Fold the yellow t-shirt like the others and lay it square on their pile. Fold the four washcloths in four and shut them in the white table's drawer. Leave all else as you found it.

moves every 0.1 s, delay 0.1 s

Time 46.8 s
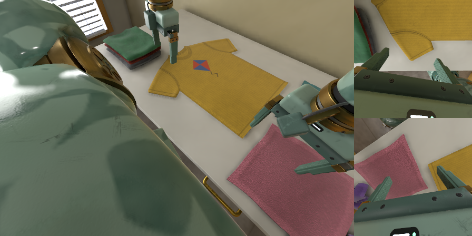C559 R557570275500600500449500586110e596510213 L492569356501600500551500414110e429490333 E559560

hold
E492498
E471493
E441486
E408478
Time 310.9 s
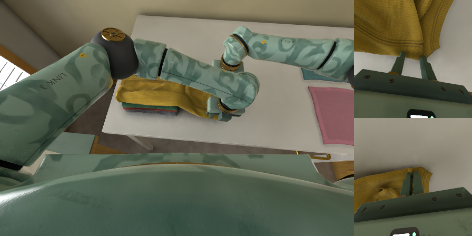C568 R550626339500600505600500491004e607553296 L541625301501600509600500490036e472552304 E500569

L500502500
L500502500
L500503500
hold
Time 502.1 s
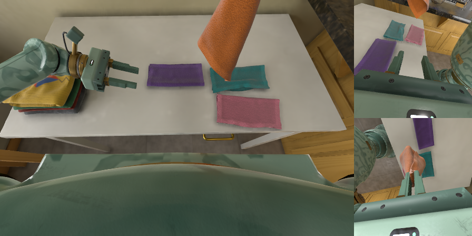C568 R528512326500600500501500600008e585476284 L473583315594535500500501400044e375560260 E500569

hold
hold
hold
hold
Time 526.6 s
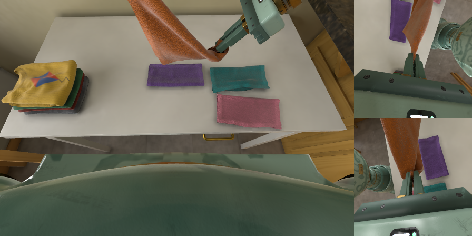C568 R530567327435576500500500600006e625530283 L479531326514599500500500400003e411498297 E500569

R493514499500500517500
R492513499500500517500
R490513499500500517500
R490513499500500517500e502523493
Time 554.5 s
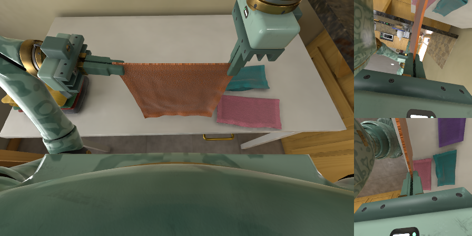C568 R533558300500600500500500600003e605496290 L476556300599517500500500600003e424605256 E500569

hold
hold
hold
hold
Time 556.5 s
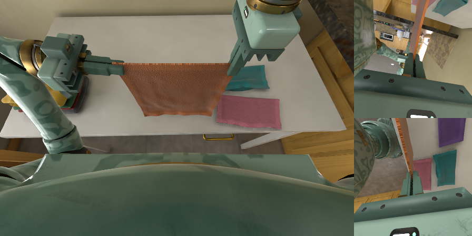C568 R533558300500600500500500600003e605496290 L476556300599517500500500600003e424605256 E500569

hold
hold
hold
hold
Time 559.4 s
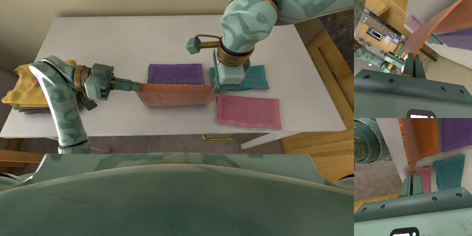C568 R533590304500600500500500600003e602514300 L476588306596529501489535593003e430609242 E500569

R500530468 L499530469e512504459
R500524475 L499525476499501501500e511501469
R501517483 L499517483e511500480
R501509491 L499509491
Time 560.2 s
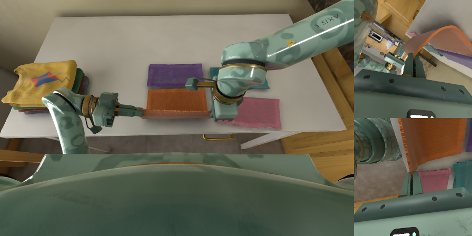C568 R533602293500600500500500600003e599520302 L476599294596530500489536593003e436610227 E500569

R501500512497500501500 L500500512496499501500
R500500518495500500500 L500500517493498501500
R500500522493500500500 L500499521491497502500
R500500523492500500500 L500500522490497503500
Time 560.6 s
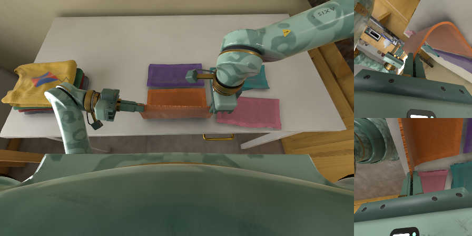C568 R533602300500600493500507600003e600521302 L476600301595531500485544588003e435610234 E500569

R501501521493501500500 L501501522489496503500
R501502518493501500500 L501501520488495503500
R500503516493500500500 L500502517488495504500e498499517
R500504514493500500500 L500504515488495504500
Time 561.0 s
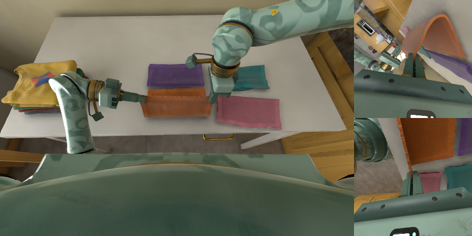C568 R533602308500598482501518598003e599523303 L476600309593536500478558579003e433610242 E500569

R500505513493500500500 L500506514488495504500
R501505512493500500500 L500506513488495504500
R501506511494500500500 L500506512488494504500
R500507511494500500500 L500507511488494505500
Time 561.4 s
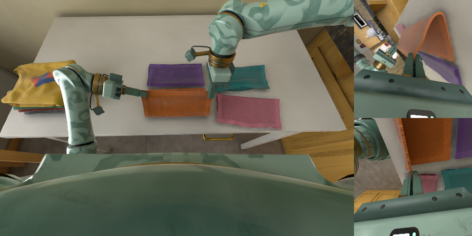C568 R533605313499596472500528596003e596525305 L477603315591541500469569565003e431609247 E500569

R500507510493500500500 L501508511488495505500
R500507510493500500500 L500508511488494505500
R501509510493500500500 L500509511489494505500
R500509510493500500500 L500510510490493506500
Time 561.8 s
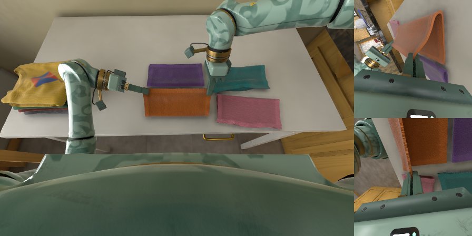C568 R533608318499592462500538592003e592529307 L477607320588548500458577549003e429608251 E500569

R500510510492500500500 L501511510489493506500
R500510509492500499500 L501511510489493506500e503498509
R500510509493500500500 L501511509489494506500e503498509
R501511509494500500500 L501510509490494506500
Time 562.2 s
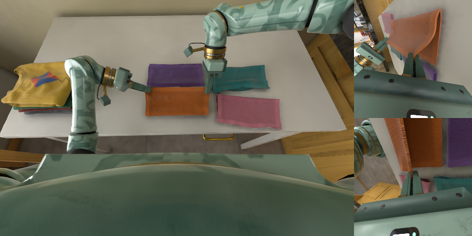C568 R533613322499587451500549587003e585534309 L477612324583555500448579531003e430607255 E500569

R501511509494500500500 L500510509490493507500
R500510509495500500500 L500511509491493507500
R500510509496500500500 L501511510491493508500
R500512509497500500500 L502512510491492508500
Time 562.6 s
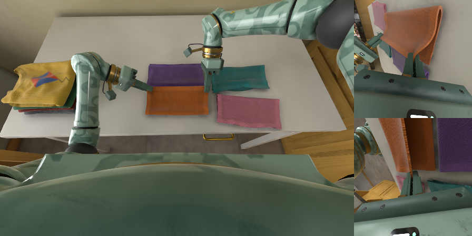C568 R533617326499583444500556583003e579539310 L478617328577564500437576514003e430605259 E500569

R500513509498500500500 L502512509492492508500
R500511507 L502512507494494506500
R501508505 L501509505496496504500
R501505503 L501505502498498502500
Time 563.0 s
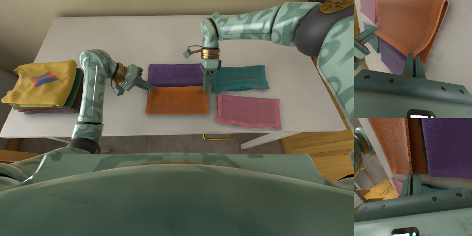C568 R533622329499582443500557582003e574543311 L478622332571570500430571501003e431605262 E500569

hold
hold
hold
R500499499499500500512 L500499500500500500512
hold
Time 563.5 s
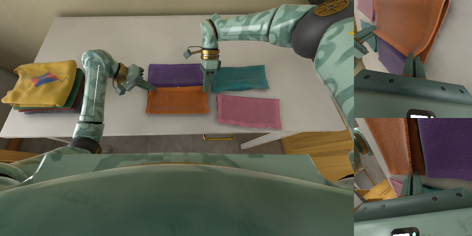C568 R534623330499582443500557582003e573544311 L478622332571571500429571500003e431605262 E500569

hold
hold
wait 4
R500499504501499500500 L496500499
R501499508 L491500499e497500499
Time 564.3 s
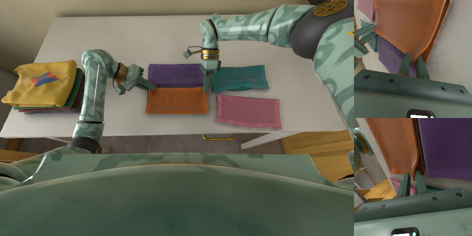C568 R534623330499582443500557582015e572544311 L478622332571571500429571500014e431605262 E500569

R502497511 L487499499e494499500
R504494512500500499500 L485498499e491498500
R504490512501500499500 L485495500500500501500
R504488510502500500500 L487493500
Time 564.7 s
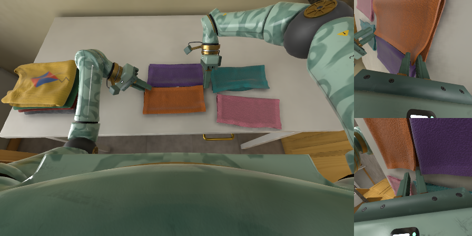C568 R535620335500582443500557582015e569544311 L472621332570571500429570500015e428604262 E500569

R506486506505500500500 L488490500500500503500
R506485503509500500500 L489488499500500504500
R506484501510500500500 L491486499500500505500
R505484500510500500500 L492485498500500505500
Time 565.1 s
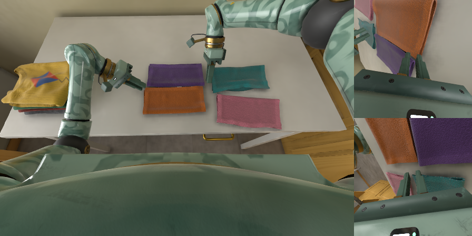C568 R537614337500588452500548588015e577536311 L467617332567575500425567500015e421602264 E500569

R504484499509500500500 L493484498500500505500
R504484499508500500500 L493484498500500504500
R505485498508500500500 L495483498500500504500e488492507
R505486497508500500500 L496483497500500504500e489492508
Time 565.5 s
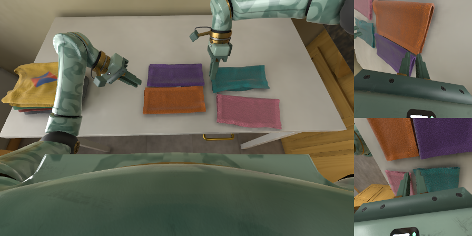C568 R539608337500593464500536593015e586529309 L464610331561579500421561500015e415598266 E500569

R504486496507500500500 L497483498500501503500e488491508
R503486495506500500500 L498483498500501503500e488490508
R502489495504500500500 L499486498500500502500
R502493497503500500500 L499490498500500501500
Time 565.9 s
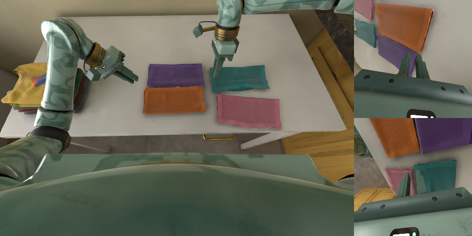C568 R541602335500596473500527596015e592524306 L463604330558582500418558500015e411594270 E500569

R501496498
hold
hold
hold
B498498500
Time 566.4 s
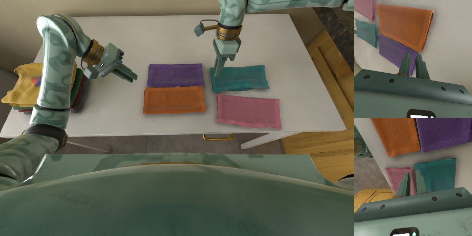C568 R541602335500597474500526597015e593523306 L463602330557582500418557500015e410593270 E500569

B493494500
R501499499 B485487500
B477480500
B470473501
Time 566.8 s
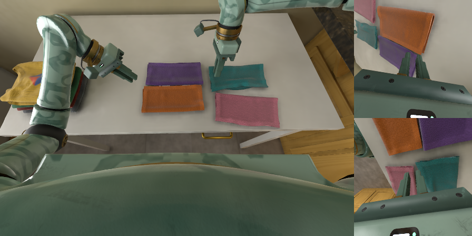C568 R541602335501597474500526597015e595523304 L463603330558582499418558500015e411593268 E500569

B464469501
B461466501
B459464500
B459464500
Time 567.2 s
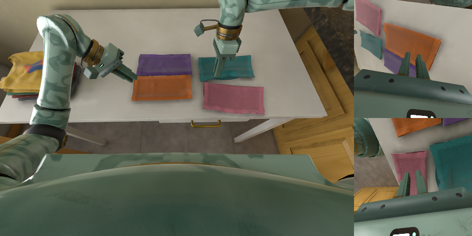C568 R541601335501597474500526597015e595523303 L463603330558582500418558500015e412593268 E500569

B461466500
B464469501
B468472501
B475478500
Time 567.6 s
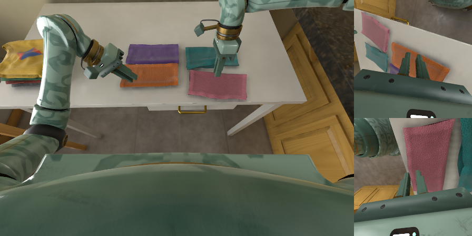C568 R541601335500597474500526597015e594523304 L463603330557582500418557500015e411593269 E500569

B483485500
B491492500
hold
hold
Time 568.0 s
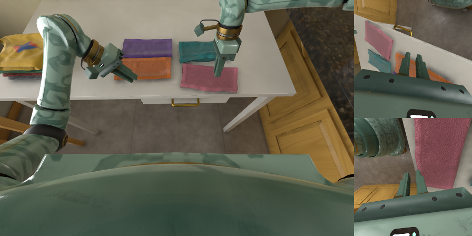C568 R541601335500597474500526597015e593523306 L463602330557582500418557500015e410594270 E500569

hold
hold
hold
B496500500
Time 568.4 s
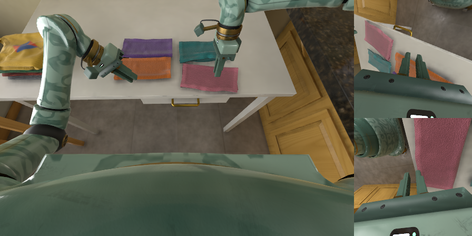C568 R541601335500597474500526597015e593523306 L463603330557582500418557500015e410593270 E500569

B485500500
B470500500
B457500500
B447501499
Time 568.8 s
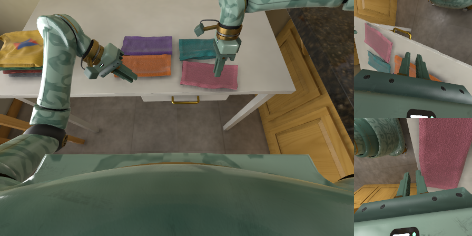C569 R541602335500597474500526597015e593523302 L463603329557582499418557500015e410593267 E500569

B443501499
B444501500
B451500500
B462500500
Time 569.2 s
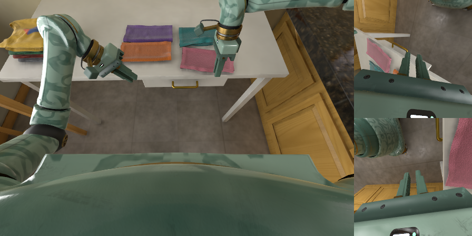C568 R541601335500597474500526597015e593523304 L463602330557582500418557500015e410594268 E500569

B476500500
hold
hold
hold
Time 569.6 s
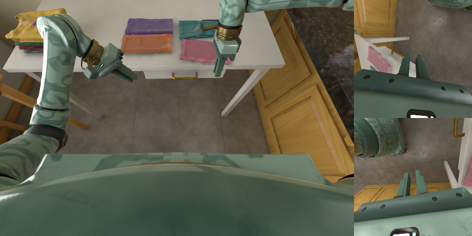C568 R541601335500597475500525597015e593523306 L463602330558582500418558500015e410594271 E500569

hold
hold
hold
hold
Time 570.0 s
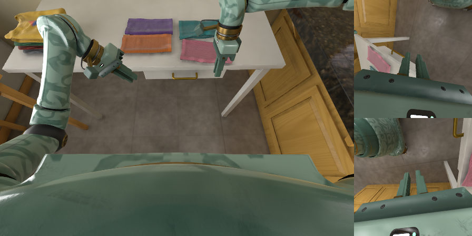C568 R541601335500597474500526597015e593523306 L463602330557582500418557500015e410593270 E500569

R497502501504500500515
R493505502509500500500
R489510504514500500500
R486514506517500500500
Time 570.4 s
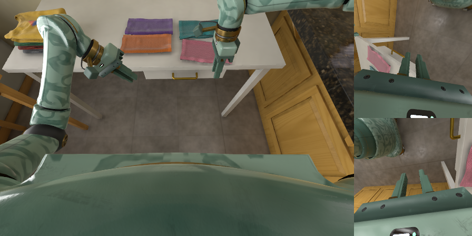C568 R539603336501599483500517599030e593523306 L463603330557582500418557500015e410593270 E500569

R484516507518500500500
R484516508518500501500
R484518509519500501500
R483519510519500501500
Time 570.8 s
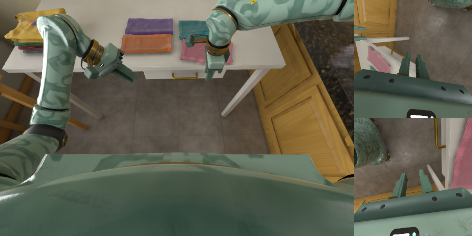C568 R533610339500600509500491600030e591526307 L463603330557582500418557500015e410593270 E500569

R481522512519500500500
R481524514518500500500
R480527517517499501500
R482528519516499501500
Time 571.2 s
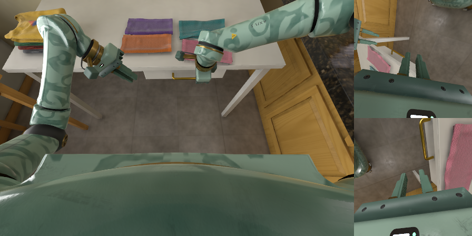C568 R525620345500594535500465594030e583534309 L463603330557582500418557500015e410593270 E500569

R483528521515499500500
R484527522513499500500
R487521518511499500500
R492515512508500500500
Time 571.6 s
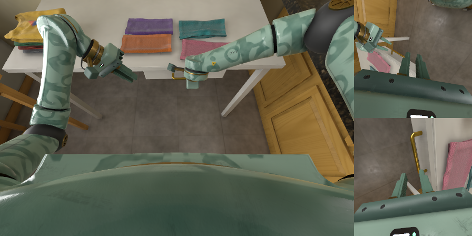C568 R517632354499585553499447585030e574545310 L463603330557582500418557500015e410593270 E500569

R497507506504500500500
hold
hold
hold
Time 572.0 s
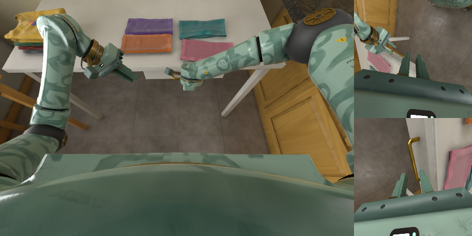C568 R516635356499582557499443582030e572547310 L463603330557582500418557500015e410593270 E500569

R500503502
R500506505
R499510508
R499511510
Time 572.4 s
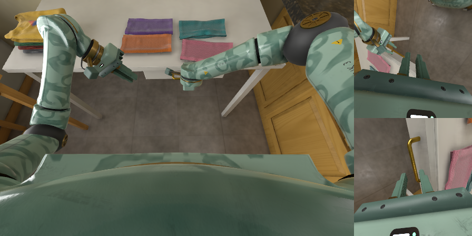C568 R515638358499582557499443582030e571549310 L463603330557582500418557500015e410593270 E500569

R499512510
R499512510501500500500
R499510508
R499506505
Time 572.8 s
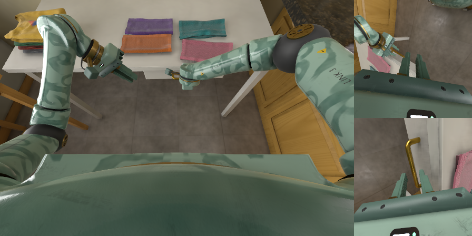C568 R515643363499582557499443582030e568554309 L463603330557582500418557500015e410593270 E500569

R500502502
R500501500
hold
hold
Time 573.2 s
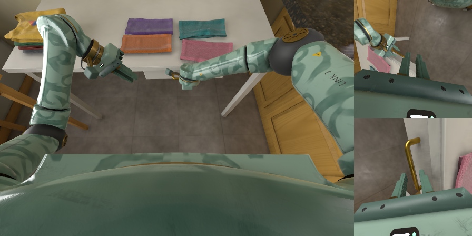C568 R515644363499582558499442582030e568555309 L463603330557582500418557500015e410593270 E500569

hold
R500500501
R500502502
R500504502
R500504503
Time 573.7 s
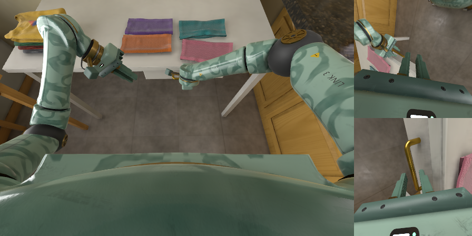C568 R515645364499582558499442582030e567556308 L463603330557582500418557500015e410593270 E500569

R499504503
R499504503
R500504503
R501504503
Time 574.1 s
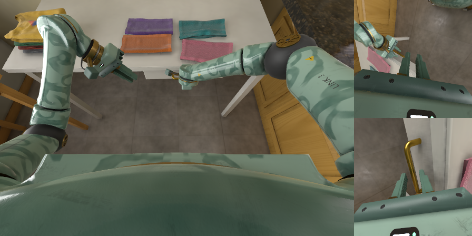C568 R515647366499582557499442582030e566558308 L463603330557582500418557500015e410593270 E500569

R500504503
R499504503
R499504503
R500503502
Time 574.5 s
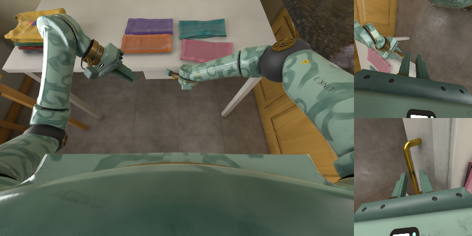C568 R515649367499582558499442582030e565559307 L463603330557582500418557500015e410593270 E500569

R500502502
R500501501
hold
hold
R500500500500500500470
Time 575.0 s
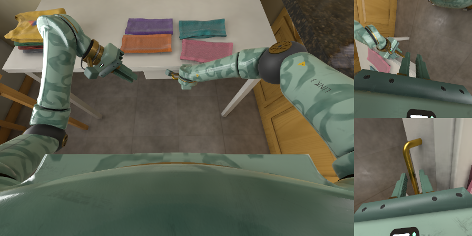C568 R515650368499582558499442582030e564560307 L463603330557582500418557500015e410593270 E500569

hold
R500499499
hold
hold
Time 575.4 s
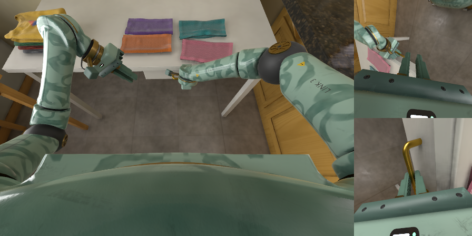C568 R515650368499582558499442582012e564560307 L463603330558582500418558500015e410593270 E500569

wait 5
R500499496
R500499491
R501499484
R501499477
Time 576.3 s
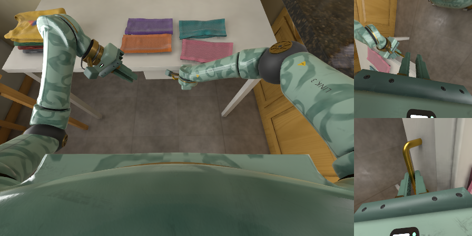C568 R515650366499582558499442582012e565560307 L463603330558582500418558500015e410593270 E500569

R501499474498500500500
R501499472
R501499472497500500500
R501499472496500500500
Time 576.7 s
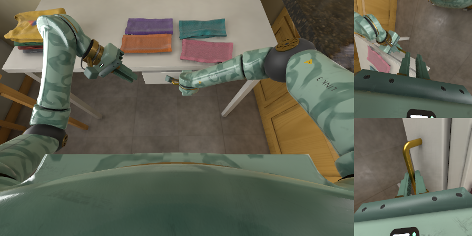C568 R515650356499582557498443582012e569558307 L463603330558582500418558500015e410593270 E500569

R501499473495500500500
R501499472494501500500
R501499472494501500500
R501499472495500500500
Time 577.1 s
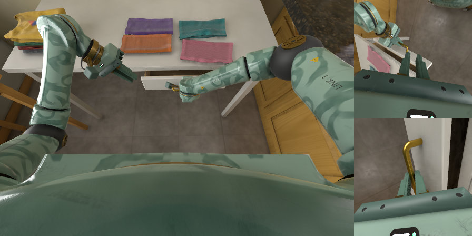C568 R515650346500586552498448585012e571557307 L463603330558582500418558500015e410593270 E500569

R501499472495500501500
R501499471495501501500
R501499471494501500500
R501499471494501500500
